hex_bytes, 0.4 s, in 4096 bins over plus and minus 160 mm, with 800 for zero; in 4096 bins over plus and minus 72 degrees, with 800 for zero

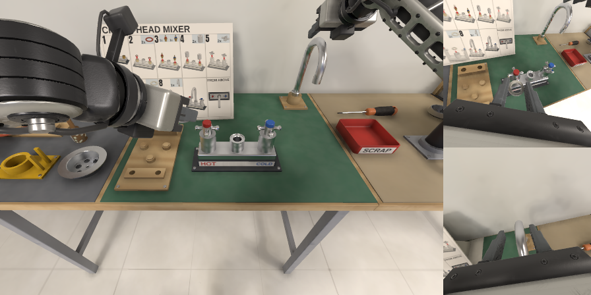R 277 136 593, 1 55 84, 100 0 -1, 50. L -72 192 291, 35 62 70, 89 1 -45, 32. Base. Head -1 44. Camera 399, 0 69 72, 100 0 0

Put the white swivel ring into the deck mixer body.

8008008008008008008B770DA95B358088037EEC1A800800800800800
